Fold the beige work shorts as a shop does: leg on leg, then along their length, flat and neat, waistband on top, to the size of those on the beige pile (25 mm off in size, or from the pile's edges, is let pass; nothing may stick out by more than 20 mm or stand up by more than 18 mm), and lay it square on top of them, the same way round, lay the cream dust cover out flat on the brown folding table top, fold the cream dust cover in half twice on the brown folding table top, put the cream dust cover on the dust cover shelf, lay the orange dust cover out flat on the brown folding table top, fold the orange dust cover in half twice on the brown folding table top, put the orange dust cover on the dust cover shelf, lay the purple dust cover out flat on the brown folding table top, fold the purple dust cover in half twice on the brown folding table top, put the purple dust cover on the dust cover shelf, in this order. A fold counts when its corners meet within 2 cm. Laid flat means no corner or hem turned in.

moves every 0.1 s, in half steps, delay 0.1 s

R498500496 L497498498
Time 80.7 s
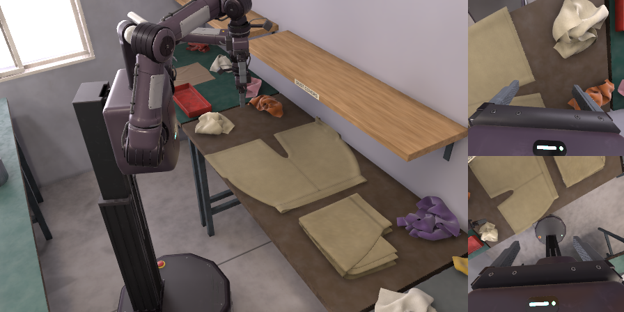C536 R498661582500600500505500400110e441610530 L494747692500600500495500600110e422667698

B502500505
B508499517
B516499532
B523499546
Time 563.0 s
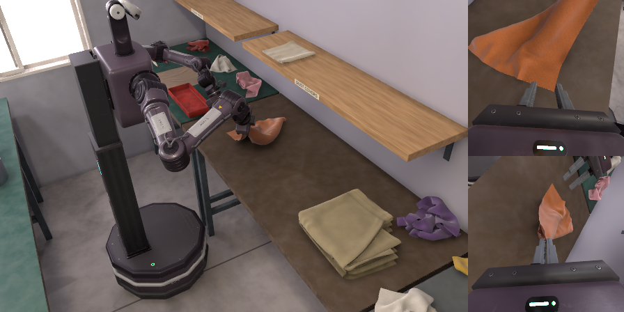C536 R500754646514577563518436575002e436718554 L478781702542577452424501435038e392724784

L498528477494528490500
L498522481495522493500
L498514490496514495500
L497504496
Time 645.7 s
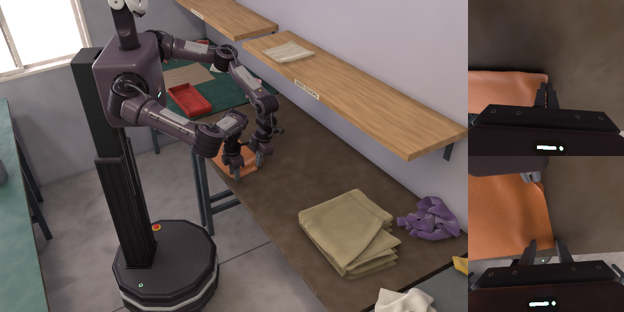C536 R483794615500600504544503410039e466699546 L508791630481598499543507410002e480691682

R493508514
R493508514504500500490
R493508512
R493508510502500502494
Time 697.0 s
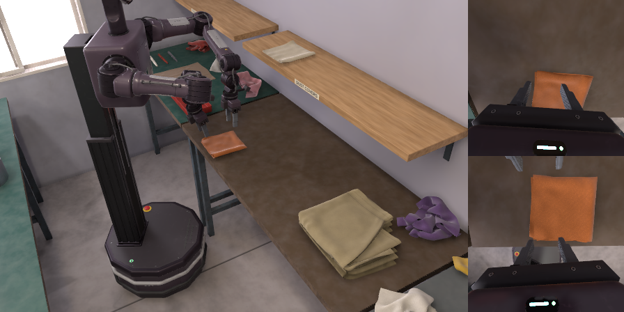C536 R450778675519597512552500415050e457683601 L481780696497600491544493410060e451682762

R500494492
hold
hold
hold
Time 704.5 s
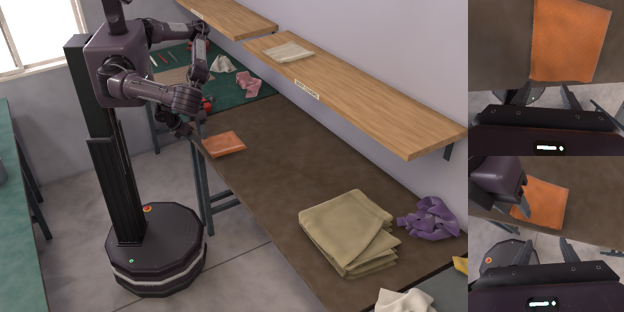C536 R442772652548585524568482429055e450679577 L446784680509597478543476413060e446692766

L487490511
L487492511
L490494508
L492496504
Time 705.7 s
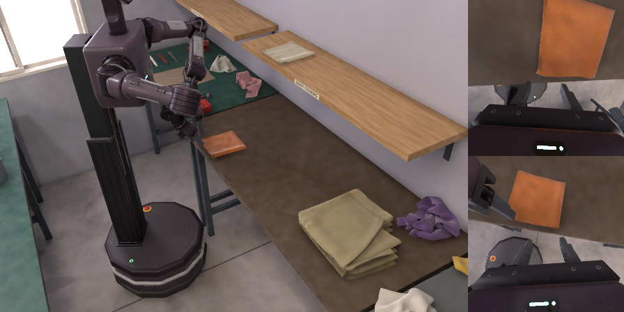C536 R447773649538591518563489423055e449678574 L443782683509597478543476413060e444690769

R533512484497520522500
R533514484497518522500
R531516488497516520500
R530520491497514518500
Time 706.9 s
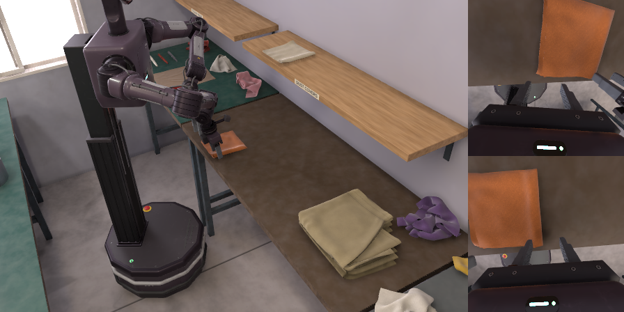C536 R465787647516598508545500411055e450681577 L443782683509597478543476413060e444690769

R500506500
R500506498
R498506498
R498508498
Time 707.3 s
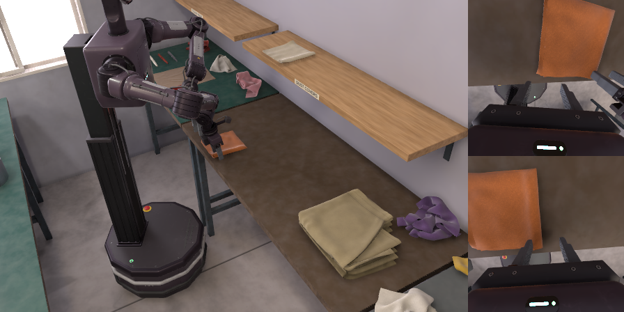C536 R465789647516598508545500411055e450683577 L443782683509597478543476413060e444690769

R500506498
R500504500
R498502500
hold
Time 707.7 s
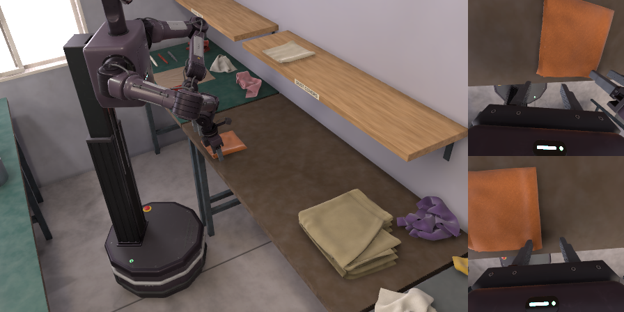C536 R466790647516598508545500411055e450683577 L443782683509597478543476413060e444690769

R498500498
hold
R500500496
R502500494
R502500492
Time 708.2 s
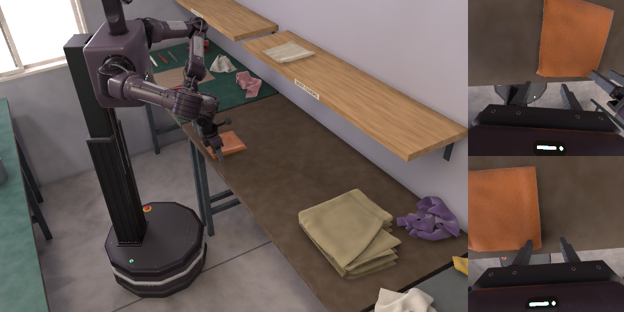C536 R466791646516598508545500411055e450683577 L443782683509597478543476413060e444690769

R502500492
R502500494
hold
R500498496
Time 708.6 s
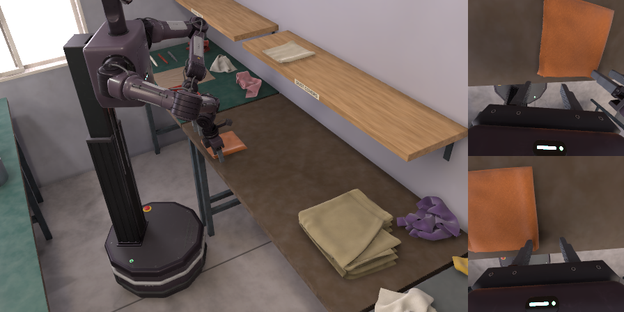C536 R467791645516598508545500411055e449683576 L443782683509597478543476413060e444690769

hold
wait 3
R500500498
R500500494
R500500492
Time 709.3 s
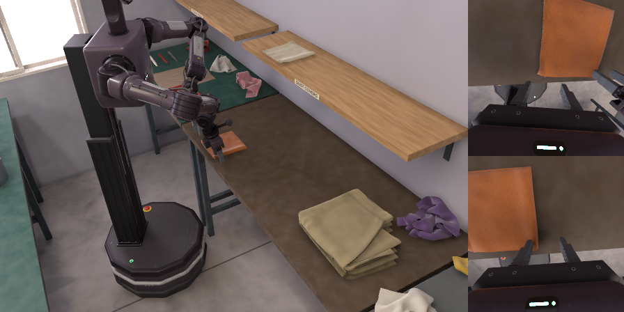C536 R467791645516598508545500411055e449683576 L443782683509597478543476413060e444690769

R500500494
hold
R498500498
hold
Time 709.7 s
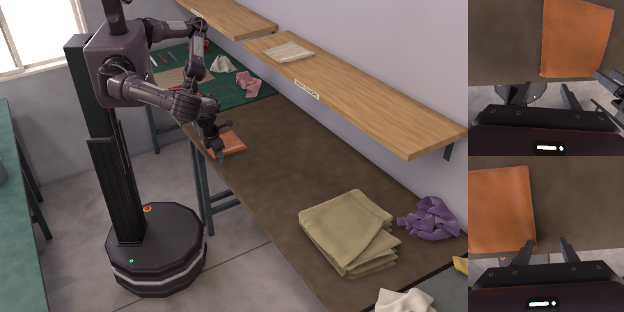C536 R467791643516598508545500411055e449683575 L443782683509597478543476413060e444690769

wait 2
R498498500
R498498502
R498496504
R496494504
R496492502
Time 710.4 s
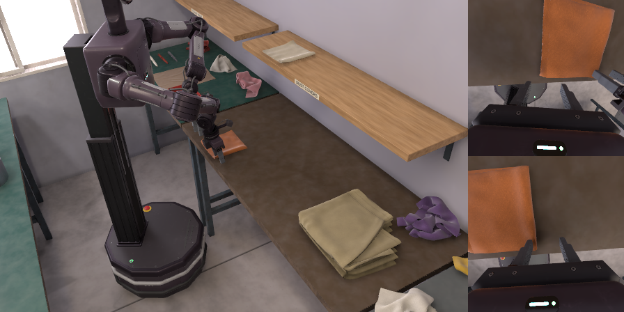C536 R467791644516598508545500411055e449683575 L443782683509597478543476413060e444690769

R498492500
R498490500
R498490500
R498494500
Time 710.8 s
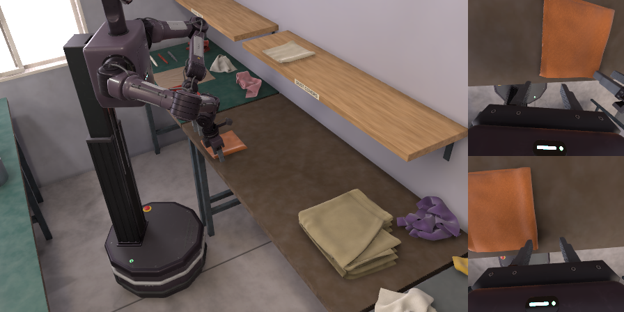C536 R467789644516598508545500411055e449682575 L443782683509597478543476413060e444690769

R498496500
R496490500
R492482498
R488474499e500484498
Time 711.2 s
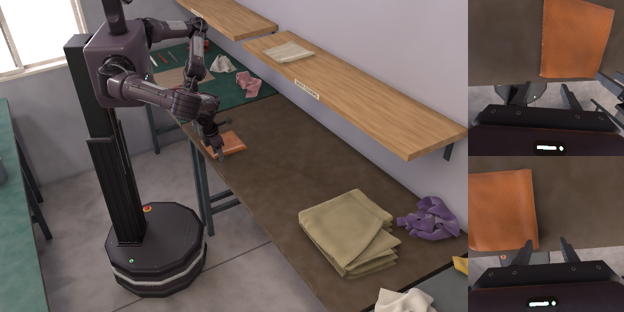C536 R466787644516598508545500411055e449681574 L443782683509597478543476413060e444690769

R484468501500498500500e502476496
R480466501502496496500
R476468501502494492500
R474470505501490488500
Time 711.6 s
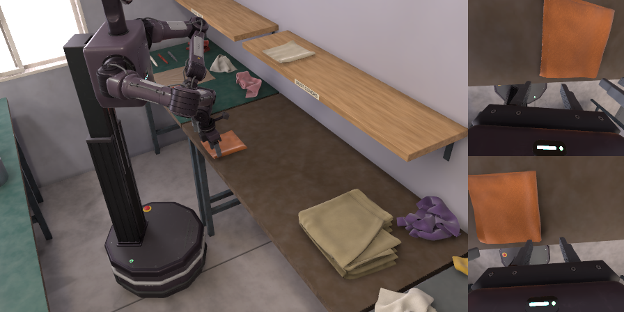C536 R463780645518598509547500412055e448677572 L443782683509597478543476413060e444690769

R474472507503488484500
R472476507505486482500
R470478509505486482500
R476484507503488486500
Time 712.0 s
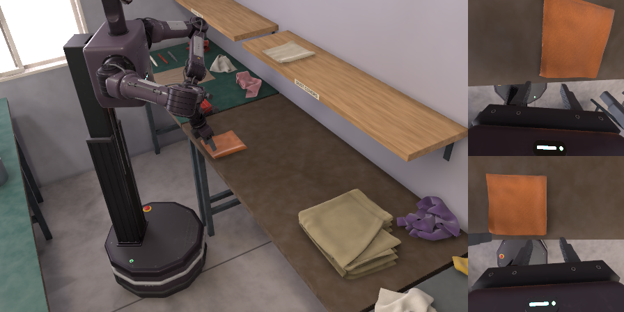C536 R457775646529595514555496417055e446675569 L443782683509597478543476413060e444690769

R484492505502492490500
hold
hold
hold
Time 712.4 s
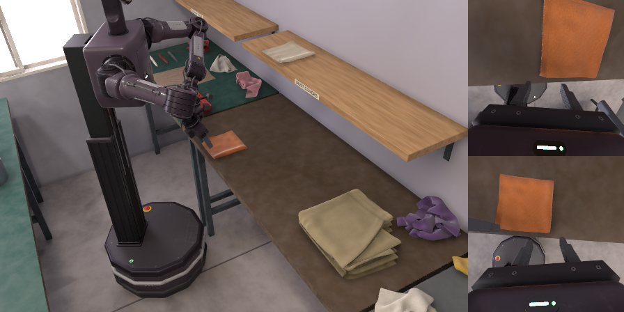C536 R455773647534593517559493419055e446676569 L443782683509597478543476413060e444690769

L502502498504504500494
L508506496510508502482
L512510493514510505500
L514514493516512507470
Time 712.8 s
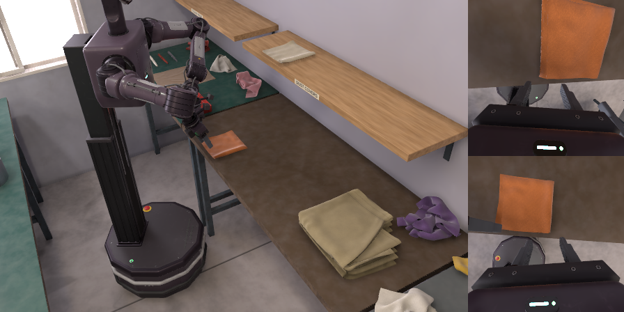C536 R455773647534593516559493419055e446676569 L444783682507598482539481410060e448690763

L514518495514512505500
L514520495512508503485
L510522498508506502500
L508520498
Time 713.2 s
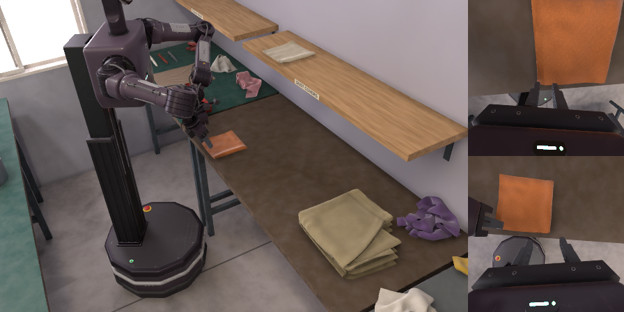C536 R455773647533593517559493419055e446676569 L448788681502600492533492406024e453692755

L506516500
L502510500
hold
R498498500 L498500500
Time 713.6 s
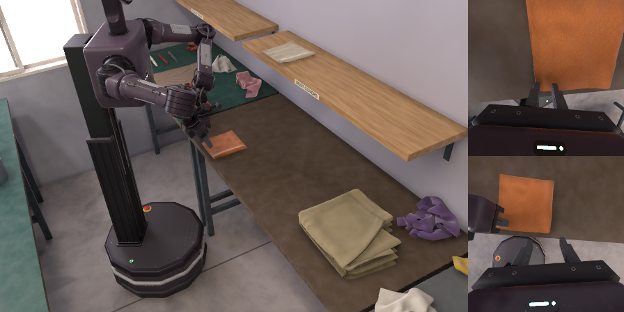C536 R455773647533593517559493419055e446676569 L449791681502600492532492406024e453693754

L498500500
L498502500
L498506500
L498508500
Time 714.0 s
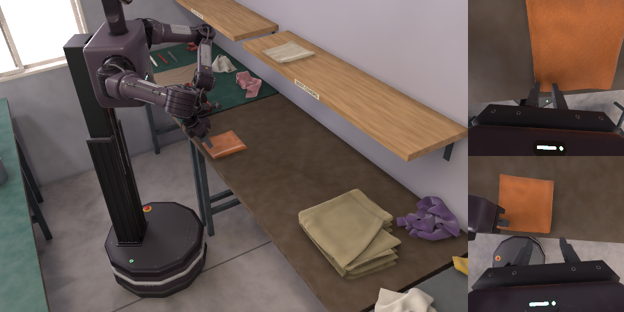C536 R455773647533593517559493419055e446676569 L449792681502600492532492406024e453694754

L500506500
L498506500
L498506500
hold
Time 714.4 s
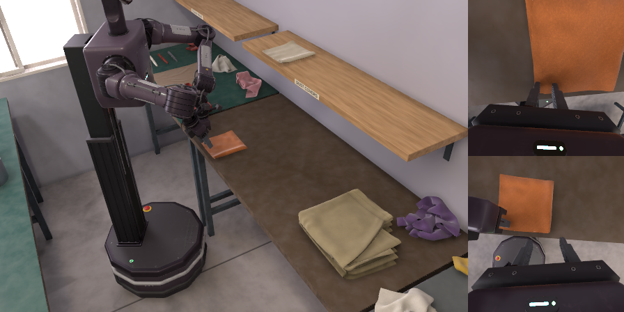C536 R455773647533593517559493419055e446676569 L449794681502600492532492406024e453694754

L498500500
hold
L498500500500500500496
hold
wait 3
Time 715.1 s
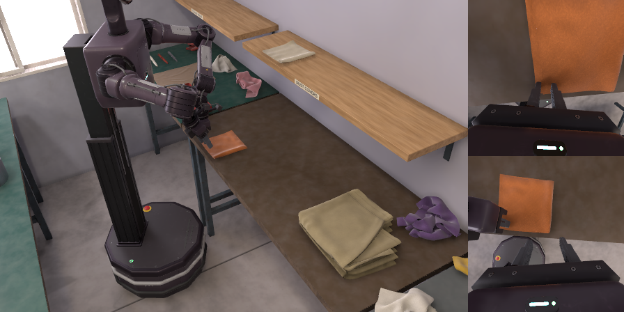C536 R455773647533593517559493419055e446676569 L449794681502600492532492406020e453694754

hold
L498500500500500500496
L498500502
L496500502
L496500504
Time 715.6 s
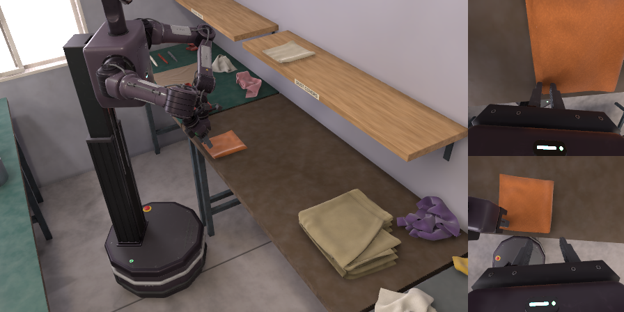C536 R455773647533593517559493419055e446676569 L449794681502600492532492406016e453694754

hold
hold
L498500502500500500504
hold
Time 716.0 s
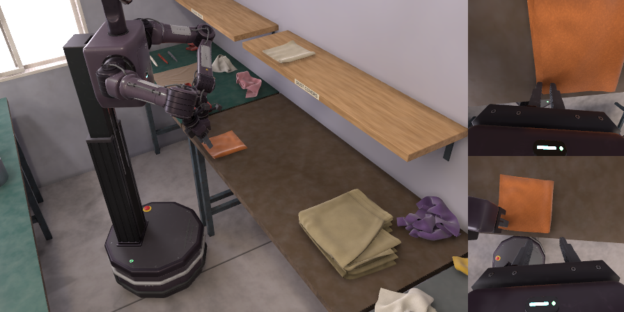C536 R455773647533593517559493419055e446676569 L449794682502600492532492406016e452694755

L498500500
L498500500500500500496
hold
hold
